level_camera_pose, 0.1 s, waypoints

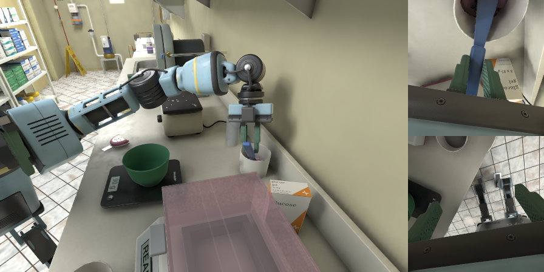R -299 203 196, 0 100 0, -60 0 -80, 110. L 126 344 486, 2 92 -39, 93 -17 -34, 21. Camera 465, 0 53 85, 100 1 0
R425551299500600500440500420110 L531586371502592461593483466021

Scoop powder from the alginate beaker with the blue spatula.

L532588372504596472593486465000
